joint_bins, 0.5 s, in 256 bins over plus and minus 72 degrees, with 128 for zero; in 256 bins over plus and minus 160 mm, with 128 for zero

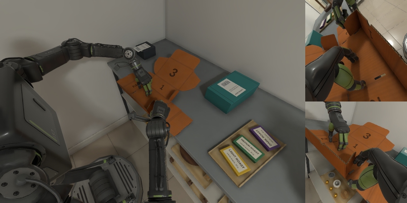R joints 38 43 -55 113 48 -39 32, 470 -41 860, 8 47 -88, 81 48 34, 47, tips 15 15 125, 23 77 125, 6 78 125, -10 40 66, -22 39 60. L joints 75 41 -87 79 109 -58 -56, 521 143 838, 1 2 -100, -9 100 2, 62, tips 15 -8 124, 24 -85 126, 7 -85 125, -10 -40 66, -21 -39 60. Torso joints 384. Base. Camera 249 -404 1428, 34 56 -75, 81 -58 -7

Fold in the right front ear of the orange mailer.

126 125 122 122 154 140 116 126 128 128 128 128 129 128 128 128 128 128 128 128 128 128 128 128 128 128 128 128 128 128 169 128 128 128 128 128 128 127 128 127 128 128 128 128 128 128 128 128 128 128
